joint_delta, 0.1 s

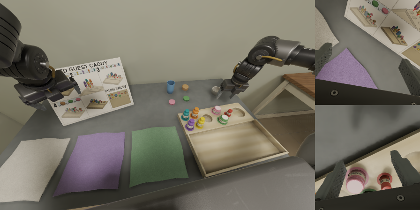R joints 115 64 -120 100 -76 4 -42, 500 -501 103, 14 -2 -99, -23 -97 -1, 73. L joints 142 27 -125 131 -75 7 -142, 482 285 264, 40 28 -87, 57 -82 0, 110. Torso joints 661. Base. Head -11 49. Camera 127 -16 554, 65 -13 -75, -20 -98 0

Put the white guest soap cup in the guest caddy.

R467444501362511529492506 L500500500500500500499500 B500500500
